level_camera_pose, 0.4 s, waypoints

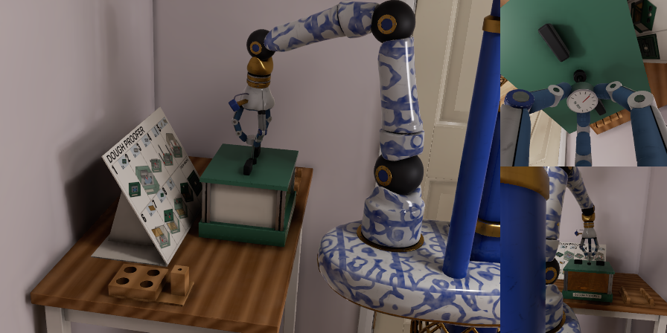R 29 526 1550, -4 99 11, -34 -11 93, 31, tips 0 -25 146, 19 11 145, -20 11 146. Base. Camera 767, 1 36 93, 100 -4 0
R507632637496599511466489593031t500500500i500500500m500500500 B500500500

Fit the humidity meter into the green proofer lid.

R507637637496599511466489593017t500522490i473485484m526484483 B500499500
